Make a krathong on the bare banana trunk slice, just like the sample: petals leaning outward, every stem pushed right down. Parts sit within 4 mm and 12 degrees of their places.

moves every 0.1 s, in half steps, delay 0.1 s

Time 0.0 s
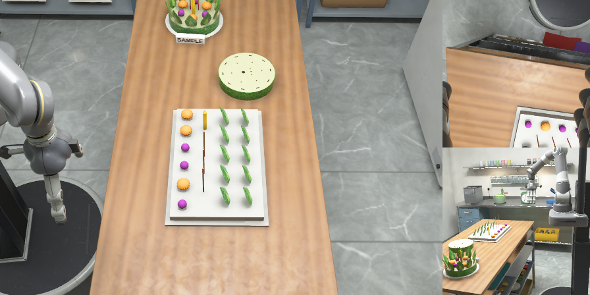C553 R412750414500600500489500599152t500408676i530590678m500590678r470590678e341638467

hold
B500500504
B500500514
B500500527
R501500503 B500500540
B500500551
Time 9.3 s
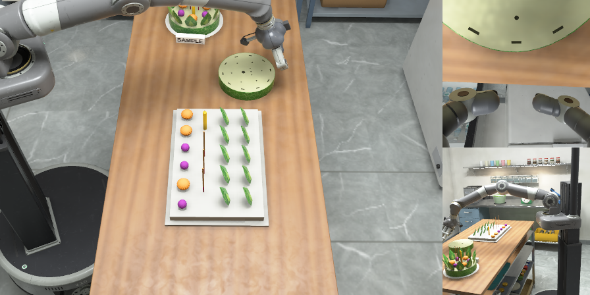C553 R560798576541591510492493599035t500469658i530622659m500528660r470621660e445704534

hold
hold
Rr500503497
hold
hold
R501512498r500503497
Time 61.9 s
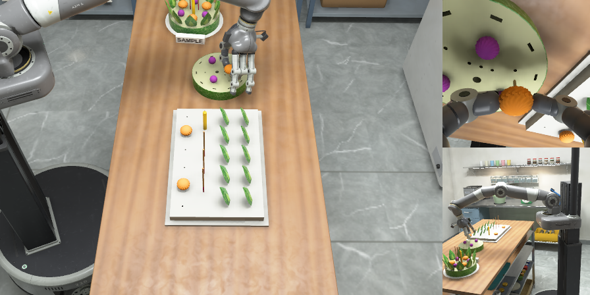C553 R513800561472594483542496409032t500471658i530601673m500526660r470600674e440705555

R499516497496498498500
R498520499i500502499r500502499
R498518499499500497500
R500516500
R500512500498500499500
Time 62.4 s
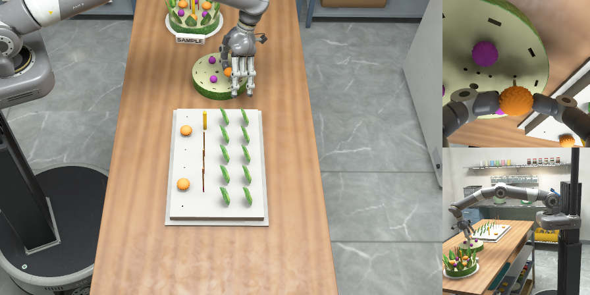C553 R513805560474595481542493410032t500471657i530605672m500526660r470604672e440706556

R501512498i500501499r500501499
R501514498
R500516500
R500516500
R500518500
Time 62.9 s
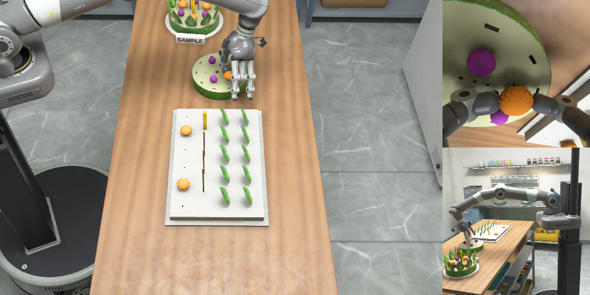C553 R513808560474594480542493410032t500471657i530606671m500526660r470605671e441709556

R500518500
hold
R500504500
Rt500503500i500498501m500494498r500499501
Ri500496502m500493497r500496502
Rm500495498
Rt500501500i500501500m500498500r500499500
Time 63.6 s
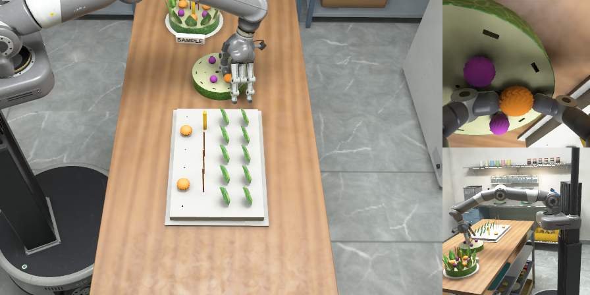C553 R513811560474594480542493410031t500471657i530603672m500526660r470603672e441710556

R500502500t500499500i500503499m500501500r500503498
Rt500497500m500502500
Rt500496500m500503500
Rt500495501m500504500
Rt500493501i500509494m500506499r500510494
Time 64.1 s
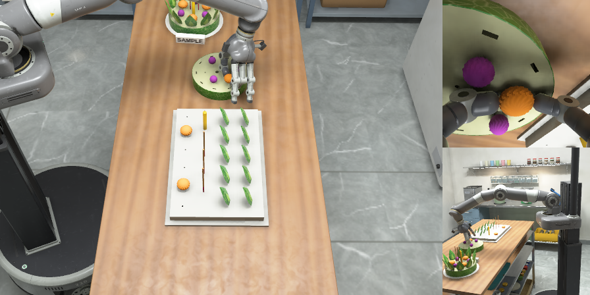C553 R513811560474594480542493410036t500469656i530606671m500529661r470604671e441710556

Rt500492502i500512491m500504499r500512492
Rt500492502i500512491r500513491
Ri500511491r500510492
Rt500494502r500507494
Ri500505496r500505496
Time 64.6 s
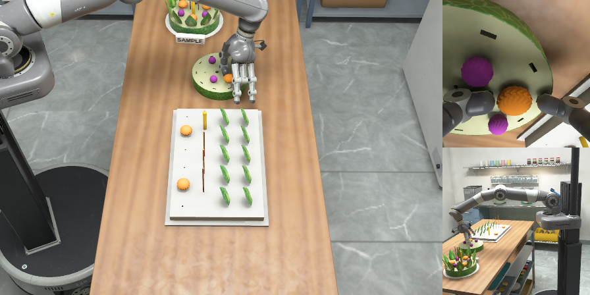C553 R513811560474594480542493410046t500464657i530621660m500534660r470620661e441710556

R497500501t500495502i500503498
R497492501t500496502r500502499
R497478501t500497502r500501499
R498456495500506500500t500502501
R495434487500516500500t500504499i500501499
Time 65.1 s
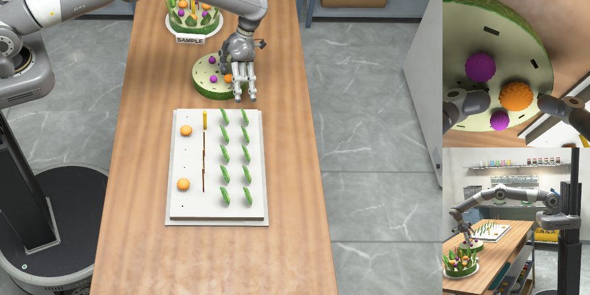C553 R513807560474594480542493410051t500459659i530623658m500534660r470624657e440706556

R484424468500534500500t500505499
R472426455501552503500i500502498r500501500
R466436443501566503500
R466450439502572501500
R463464437502574501500
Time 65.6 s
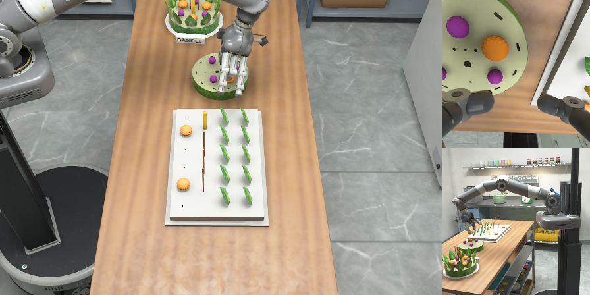C553 R507789550468595494498493400046t500464658i530623659m500534660r470626656e436687548

R463472437503574503500
R463480437503572503500
R463486437502572501500
R461490441500572500500
R459494440502574501500
